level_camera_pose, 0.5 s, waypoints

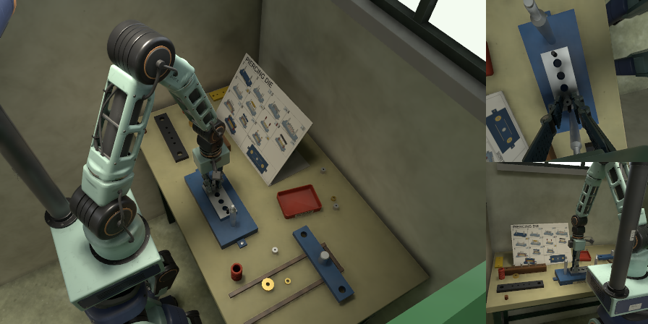R -78 1021 670, 0 100 0, -88 0 -48, 22. Base. Camera 1099, 1 80 60, 100 -2 0
R480755417500600500412500452022 B500500500

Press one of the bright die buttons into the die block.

R480752417500600500412500452022
